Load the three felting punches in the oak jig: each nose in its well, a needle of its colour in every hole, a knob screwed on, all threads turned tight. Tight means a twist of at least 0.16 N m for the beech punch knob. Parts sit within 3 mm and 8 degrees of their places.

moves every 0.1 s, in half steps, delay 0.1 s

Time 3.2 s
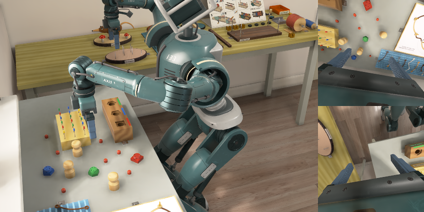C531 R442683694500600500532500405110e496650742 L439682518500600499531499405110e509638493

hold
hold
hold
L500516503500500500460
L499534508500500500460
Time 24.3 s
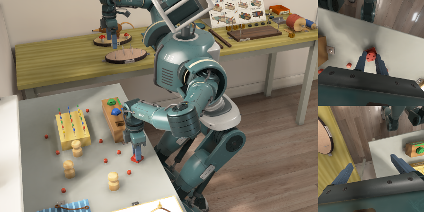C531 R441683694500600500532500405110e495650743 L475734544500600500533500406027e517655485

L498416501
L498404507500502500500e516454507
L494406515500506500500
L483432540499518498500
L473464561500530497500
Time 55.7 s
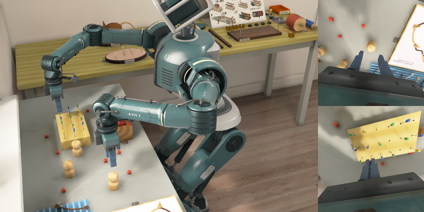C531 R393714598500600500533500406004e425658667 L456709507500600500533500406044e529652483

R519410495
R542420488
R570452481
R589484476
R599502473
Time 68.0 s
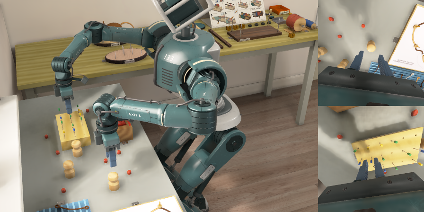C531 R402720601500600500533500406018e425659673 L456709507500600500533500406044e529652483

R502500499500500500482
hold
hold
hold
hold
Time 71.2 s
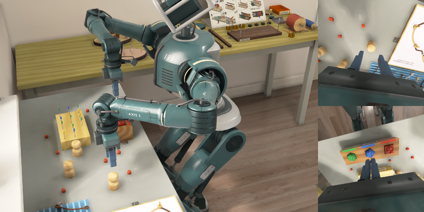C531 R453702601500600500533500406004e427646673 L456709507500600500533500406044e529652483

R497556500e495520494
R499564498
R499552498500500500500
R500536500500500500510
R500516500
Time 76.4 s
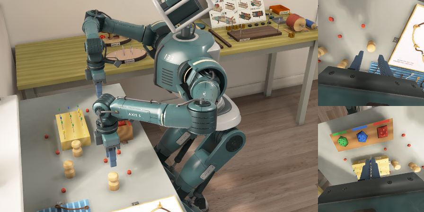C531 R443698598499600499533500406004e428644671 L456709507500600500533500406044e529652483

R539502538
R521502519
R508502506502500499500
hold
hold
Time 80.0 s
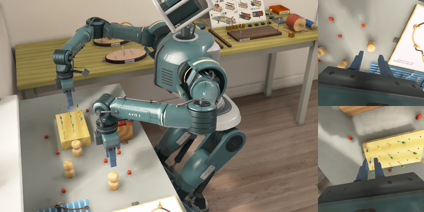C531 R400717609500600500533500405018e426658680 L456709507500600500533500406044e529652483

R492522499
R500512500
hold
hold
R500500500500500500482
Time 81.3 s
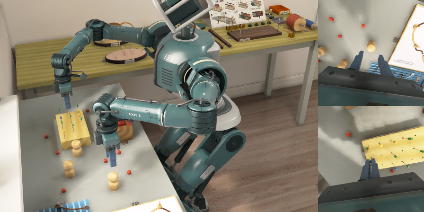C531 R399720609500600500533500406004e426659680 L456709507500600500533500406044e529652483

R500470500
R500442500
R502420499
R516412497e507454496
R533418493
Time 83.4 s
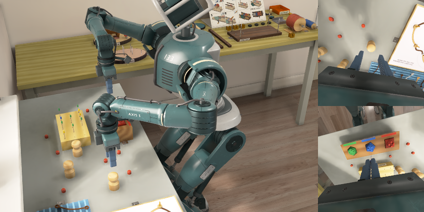C531 R448698601500600500533500406004e429643675 L456709507500600500533500406044e529652483

R520510496
R509520498
R502522499
R500520500
R500530500
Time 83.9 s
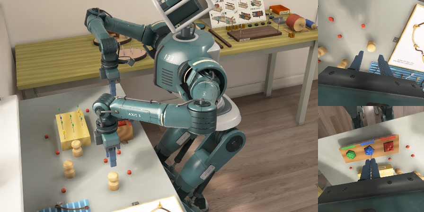C531 R450702600500600500533500406004e428644673 L456709507500600500533500406044e529652483

R498544501
R499558498e493522495
R497560500
R499548498
R500530500500500500510
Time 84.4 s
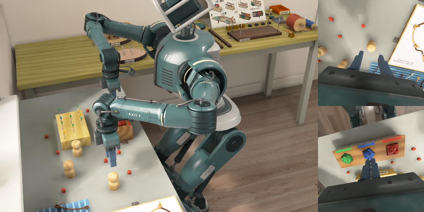C531 R450714600500600500533500406004e426650672 L456709507500600500533500406044e529652483

R500514500
R500504500
hold
hold
hold
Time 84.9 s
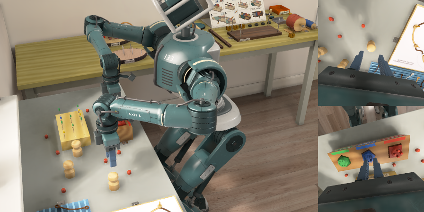C531 R450717600500600500533500406014e426651671 L456709507500600500533500406044e529652483

hold
hold
hold
R497498500500500500504
R487490497
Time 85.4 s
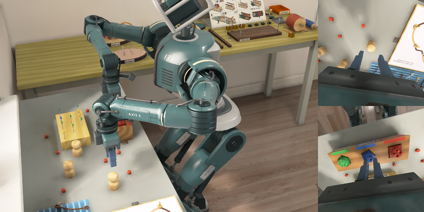C531 R450717600500600500533500406014e426651672 L456709507500600500533500406044e529652483

R472484494
R440486487
R409494481
R393500480
R390500479e498504488
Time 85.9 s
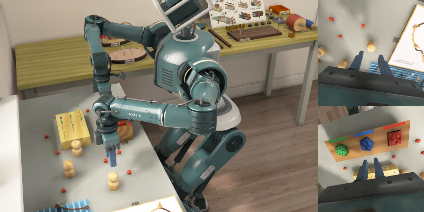C531 R435715597500600501533500406018e426653672 L456709507500600500533500406044e529652483

R388500478498500501500
R387498476
R388500478
R394500478
R414510483
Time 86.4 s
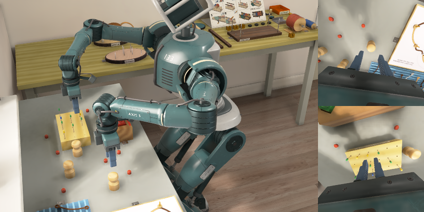C531 R404715591501600501533500405018e425655663 L456709507500600500533500406044e529652483

R439520488
R468526493
R489524496
R499516498
hold
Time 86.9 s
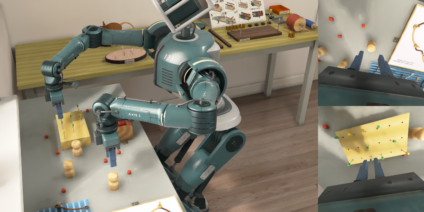C531 R395720589500600500533500406018e425659659 L456709507500600500533500406044e529652483

hold
R502500499500500500482
hold
hold
hold
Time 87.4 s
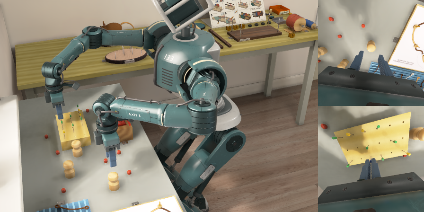C531 R395720589500600500533500406004e425659659 L456709507500600500533500406044e529652483

hold
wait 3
R500486500
R500466500
R500436500
R504416502
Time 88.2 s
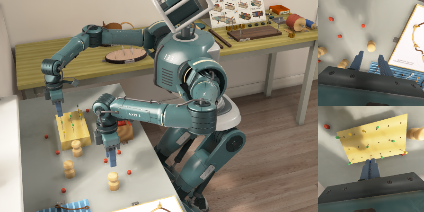C531 R395711589500600500533500405004e426656659 L456709507500600500533500406044e529652483

R521410506
R543422511e508452522
R570454515
R592484520
R602502523
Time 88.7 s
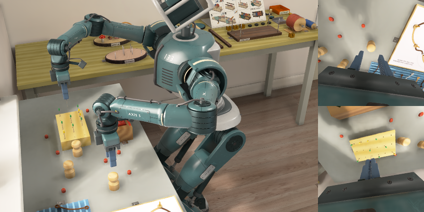C531 R409697592499600500533500406004e427646666 L456709507500600500533500406044e529652483

R604504523
R603502524
R603502524e506486526
R600504524e507484518
R592504520
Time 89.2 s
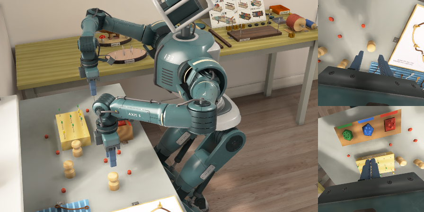C531 R438698599499600500533500406004e428643675 L456709507500600500533500406044e529652483

R572502516
R547500510
R524500504
hold
hold
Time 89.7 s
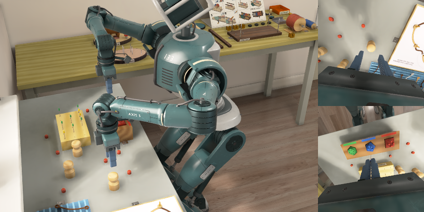C531 R447698601500600500533500406004e429642675 L456709507500600500533500406044e529652483

hold
R507504505
R512508508
R511512507
R504518502
R500520500
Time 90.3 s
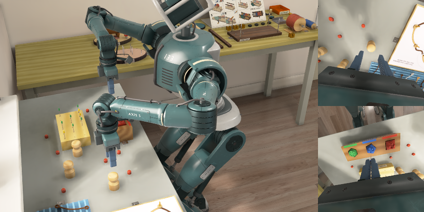C531 R449700602500600500533500406004e429643676 L456709507500600500533500406044e529652483

R498520501
R500530500
R499546498
R497556500e495520491
R497558500
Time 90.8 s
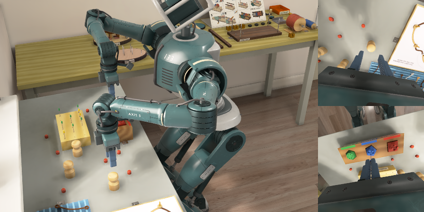C531 R449709602500600500533500406004e427648675 L456709507500600500533500406044e529652483

R500544500
R500528500500500500510
R500514500
hold
hold
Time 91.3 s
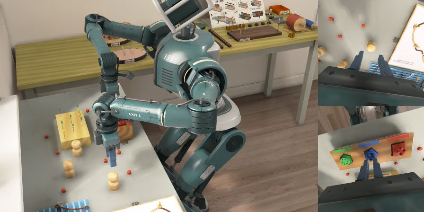C531 R448717602500600500533500406014e426651674 L456709507500600500533500406044e529652483

hold
hold
hold
hold
R488490502500500500504
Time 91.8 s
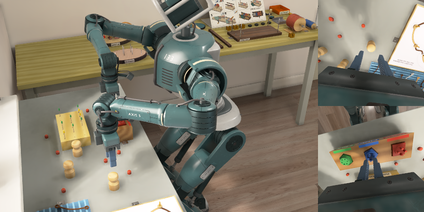C531 R448717602500600500533500406014e426651674 L456709507500600500533500406044e529652483

R474482506
R445486515
R417494522
R399500526
R397500525
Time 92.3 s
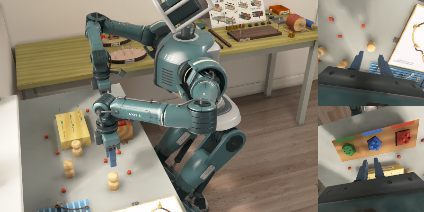C531 R435715606500600500533500406018e427652682 L456709507500600500533500406044e529652483

R398500527
R401502527e503506516
R423512520e501506507
R448520512498500501500e498510501
R474526506
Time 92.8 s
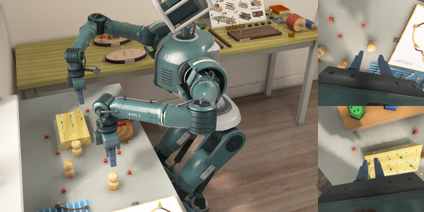C531 R411716612501600500533500406018e427655686 L456709507500600500533500406044e529652483

R491522502
R500514500
hold
R502500499
R502500499500500500482
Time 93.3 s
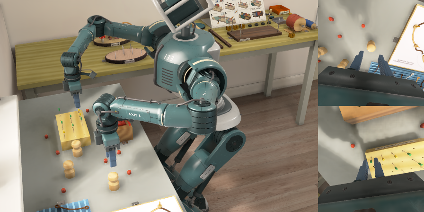C531 R409720612500600500533500406018e427656686 L456709507500600500533500406044e529652483

hold
hold
hold
hold
hold
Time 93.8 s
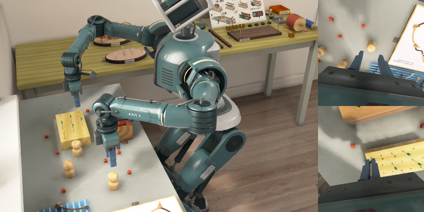C531 R409720612500600500533500406004e427656686 L456709507500600500533500406044e529652483

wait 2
R500484500
R500464500
R500434500
R504414502
R525410508
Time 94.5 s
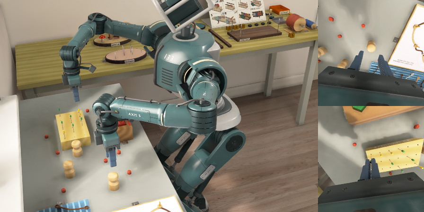C531 R409708612500600500533500406004e428651686 L456709507500600500533500406044e529652483

R551428515
R577460522e518470532
R595488528
R601502528
R595504528
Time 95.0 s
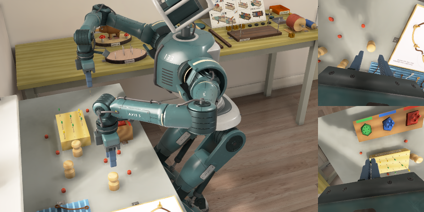C531 R431698619499600500533500406004e432645694 L456709507500600500533500406044e529652483

R575504521
R550502513
R524500507
hold
hold
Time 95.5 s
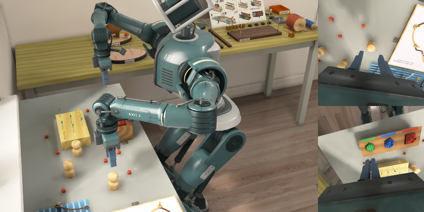C531 R440698622500600500533500406004e434645698 L456709507500600500533500406044e529652483

hold
R511500501
R524502504
R531504506
R529508504
R520512502e502494496
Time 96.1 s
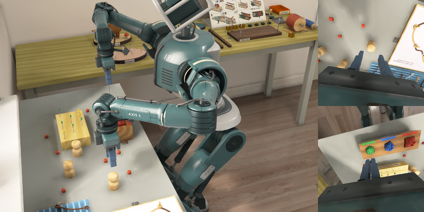C531 R445699623500600500533500406004e434645698 L456709507500600500533500406044e529652483

R507518499
R500518500
R498522501
R498536501
R499552498
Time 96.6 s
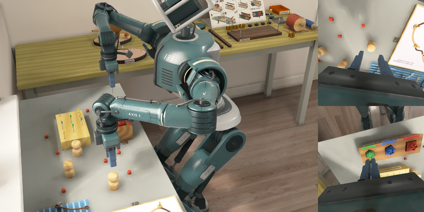C531 R447704623500600500533500406004e433647698 L456709507500600500533500406044e529652483

R499558498
R497556500
R498544501
R500528500500500500510
R500514500
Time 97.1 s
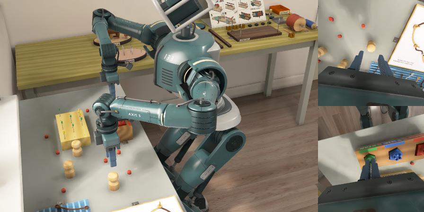C531 R446718623500600500533500406010e431653697 L456709507500600500533500406044e529652483

hold
hold
hold
hold
hold
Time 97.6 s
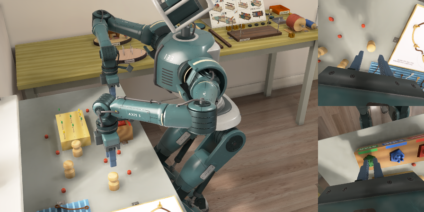C531 R446718623500600500533500406014e431654697 L456709507500600500533500406044e529652483

R497488497500500500504
R490478488
R471480464e492480465
R452488441e484484443
R439494429
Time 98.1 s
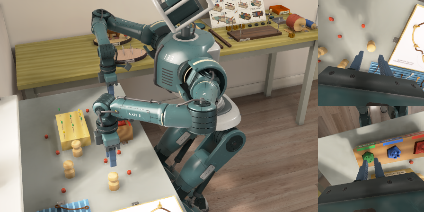C531 R442715618500600500533500406018e430651690 L457709507500600500533500406044e529652483

R436500426
R434500423
R435500421
R436498423
R437502427
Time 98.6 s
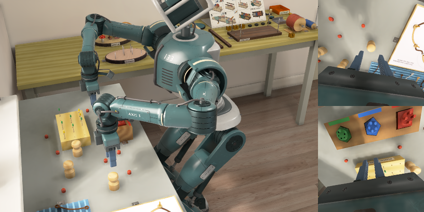C531 R424715595501600500533500406018e426652671 L456709507500600500533500406044e529652483

R454514447500500503500
R472524469
R486526486
R495522494
R500512500
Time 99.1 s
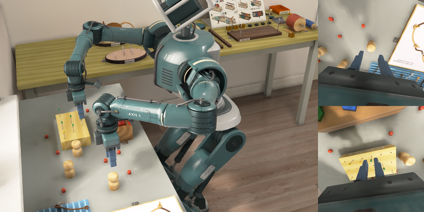C531 R417719587500600500533500406018e425656662 L456709507500600500533500406044e529652483

hold
hold
R500500500500500500482
hold
hold
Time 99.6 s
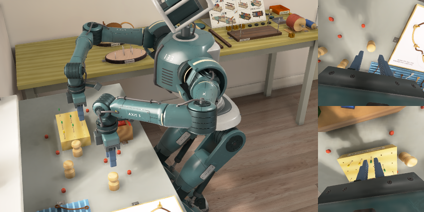C531 R417720587500600500533500406009e425656662 L456709507500600500533500406044e529652483

hold
hold
hold
R500486500
R500468500
R500438500e507462502
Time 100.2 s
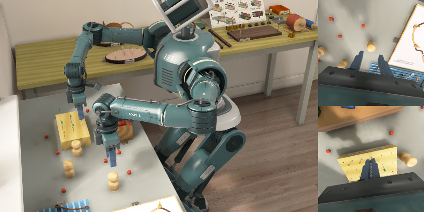C531 R417718587500600500533500406004e425655663 L456709507500600500533500406044e529652483

R503418503
R513412515
R524422535
R540452561
R554484578
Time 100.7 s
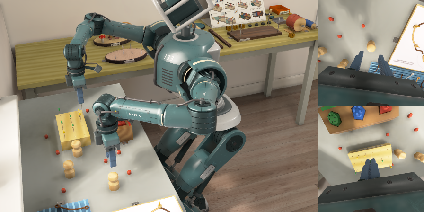C531 R422698594499600500533500406004e428644670 L456709507500600500533500406044e529652483

R557502585
R558502587
R557502585
R555504579e524500576
R542504561
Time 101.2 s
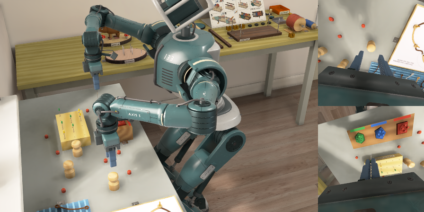C531 R436698617499600500533500406004e432645692 L456709507500600500533500406044e529652483

R526502538
R512502518
hold
hold
hold
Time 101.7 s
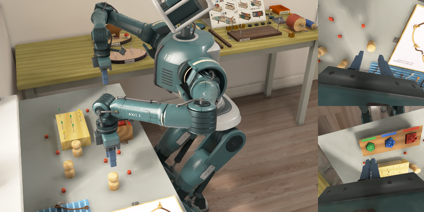C531 R440698622499600500533500406004e434645697 L456709507500600500533500406044e529652483

R514500507
R526502512
R527506514
R525514511
R514518507500500497500
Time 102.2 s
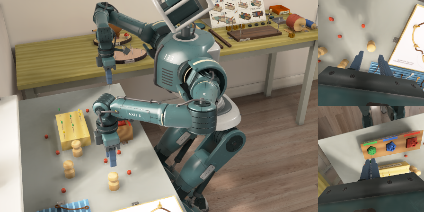C531 R445699624499600500533500406004e435646699 L456709507500600500533500406044e529652483

R505520503
R500528500
R499540498
R499556498e493520498
R497564500
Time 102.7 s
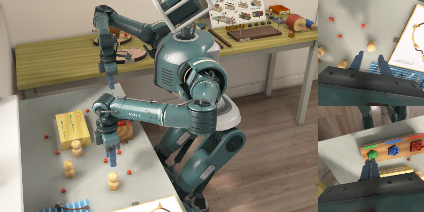C531 R445711625501600500533500406004e433650699 L456709507500600500533500406044e529652483

R499554498
R500536500498500501510
R500516500
hold
hold
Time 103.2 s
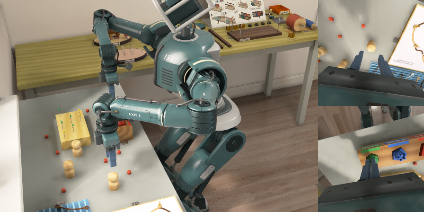C531 R445717625500600500533500406004e432654699 L456709507500600500533500406044e529652483

R500500500
hold
hold
hold
hold
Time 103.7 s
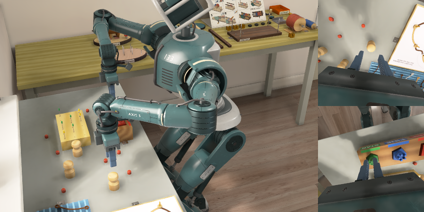C531 R445717625500600500533500406014e432654699 L456709507500600500533500406044e529652483

hold
hold
hold
hold
hold
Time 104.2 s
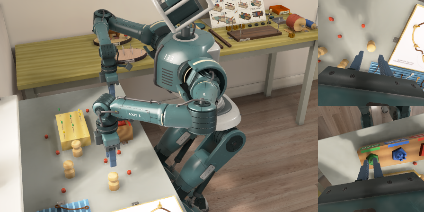C531 R445717625500600500533500406014e432654699 L456709507500600500533500406044e529652483

hold
R492490494500500500504
R479482484
R454486466
R431494448
R419500437e479496440
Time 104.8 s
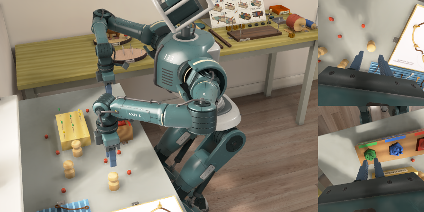C531 R439715619500600500533500406018e430653693 L457709507500600500533500406044e529652483

R418500435
R414500433
R413500435
R414500433
R419500437
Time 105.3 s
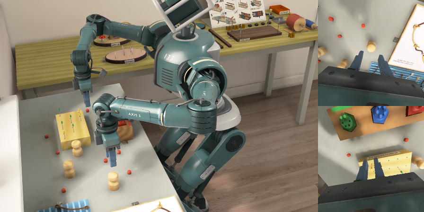C531 R417715602501600500533500406018e426654675 L456709507500600500533500406044e529652483

R437510451
R455522467
R479526484
R493524495
R500514500
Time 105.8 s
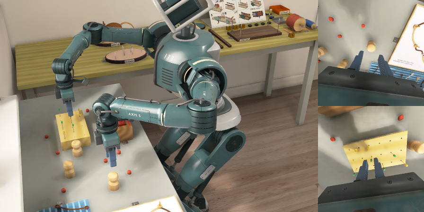C531 R405719592501600500533500406018e425658665 L456709507500600500533500406044e529652483

hold
R500500500
R500500500500500500482
hold
hold
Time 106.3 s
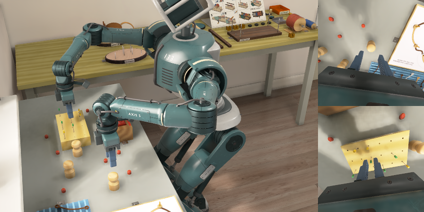C531 R405720593500600500533500406007e425658666 L456709507500600500533500406044e529652483

hold
hold
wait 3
R500484500
R500462500
R500432500e507460502
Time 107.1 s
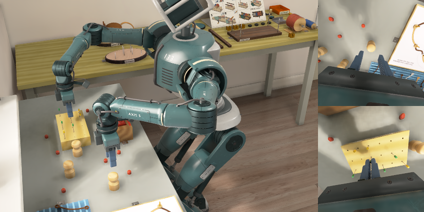C531 R405718593500600500533500406004e425657666 L456709507500600500533500406044e529652483

R504412502
R521410516
R545428536
R566462555
R579488565
